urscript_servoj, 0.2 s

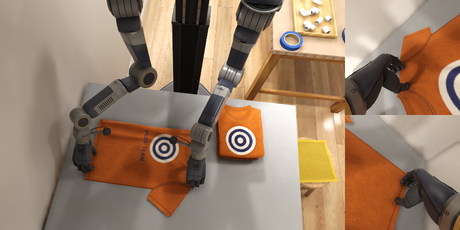R joints -14 23 58 75 7 -61 -48, 521 -352 796, 1 0 -100, 100 0 1, 46, tips 15 16 124, 21 77 126, 4 77 125, -13 78 121, -27 80 109. L joints -20 13 0 78 -14 -56 24, 523 75 796, 0 -1 -100, -100 0 0, 46, tips 15 -16 124, 21 -77 126, 4 -78 125, -13 -78 121, -28 -80 109. Torso joints 654. Base. Camera 716 38 1890, -38 -6 -92, -13 99 -1
servoj([-0.2524, 0.4097, 1.0104, 1.3049, 0.1222, -1.0572, -0.8412]) # right
rq_move(134) # right
set_thumb([0.015, 0.016, 0.124]) # right
set_index([0.021, 0.077, 0.126]) # right
set_middle([0.004, 0.077, 0.125]) # right
set_ring([-0.013, 0.078, 0.121]) # right
set_little([-0.027, 0.080, 0.109]) # right
servoj([-0.3413, 0.2311, -0.0043, 1.3553, -0.2411, -0.9781, 0.4186]) # left
rq_move(133) # left
set_thumb([0.015, -0.016, 0.124]) # left
set_index([0.021, -0.077, 0.126]) # left
set_middle([0.004, -0.078, 0.125]) # left
set_ring([-0.013, -0.078, 0.121]) # left
set_little([-0.028, -0.080, 0.109]) # left
set_torso([0.654])
set_base([0.000, 0.000, 0.0000])

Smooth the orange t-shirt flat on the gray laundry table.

servoj([-0.2511, 0.4086, 1.0109, 1.2973, 0.1217, -1.0543, -0.8432]) # right
rq_move(160) # right
set_thumb([0.015, 0.022, 0.124]) # right
set_index([0.021, 0.071, 0.126]) # right
set_middle([0.004, 0.073, 0.126]) # right
set_ring([-0.013, 0.073, 0.121]) # right
set_little([-0.027, 0.076, 0.109]) # right
servoj([-0.3421, 0.2289, -0.0047, 1.3500, -0.2433, -0.9766, 0.4208]) # left
rq_move(159) # left
set_thumb([0.015, -0.022, 0.124]) # left
set_index([0.021, -0.072, 0.126]) # left
set_middle([0.004, -0.073, 0.125]) # left
set_ring([-0.013, -0.073, 0.121]) # left
set_little([-0.028, -0.075, 0.109]) # left
